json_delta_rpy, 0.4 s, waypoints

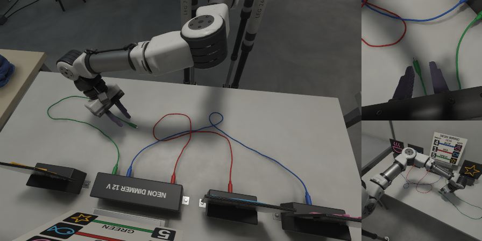R 670 -303 66, 24 40 -89, 89 -45 4, 29. Base. Camera 930 -27 626, -45 -12 -89, -15 99 -5

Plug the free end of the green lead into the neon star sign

{"arm": {"position": {"x": -12.8, "y": -0.6, "z": -13.1}, "rotation": {"roll": 1.4, "pitch": 1.6, "yaw": 7.8}}}
